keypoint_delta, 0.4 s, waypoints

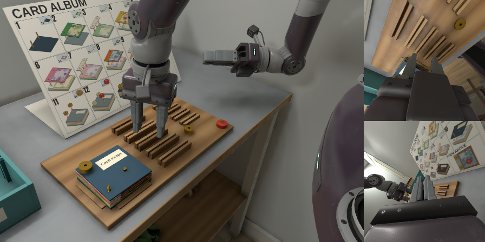R 87 302 703, -100 0 -9, -6 70 71, 8. L -43 372 486, -1 100 0, 97 1 -23, 40. Base. Camera 450, 4 59 81, 100 -7 0

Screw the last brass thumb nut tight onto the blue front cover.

R500500500501497497501503503 L579519568502499515499500489
